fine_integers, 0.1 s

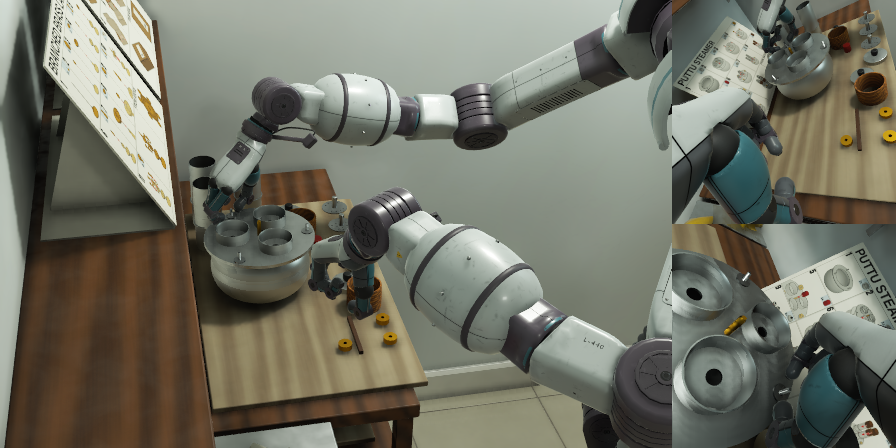R 867 -107 130, 22 -13 -97, 52 85 0, 17, tips 24 32 134, 25 85 136, 8 54 92. L 594 280 206, 0 0 -100, -74 67 0, 18, tips 24 -32 133, 25 -85 135, 9 -55 93. Base. Camera 452 1608 1174, 10 -85 -52, -99 -12 1
86693,-10670,12963,7834,27826,-1024,1697,2427,3214,13354,2526,8490,13562,836,5411,9232,59393,27952,20578,-12792,28672,2,1773,2434,-3163,13343,2535,-8490,13501,867,-5461,9305,0,0,0

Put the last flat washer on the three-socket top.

86693,-10671,13463,7831,27830,-1037,1676,2417,3203,13352,2514,8395,13555,838,5397,9199,59409,27946,20575,-12794,28673,3,1836,2447,-3225,13415,2502,-8557,13510,869,-5462,9317,-1,9,0
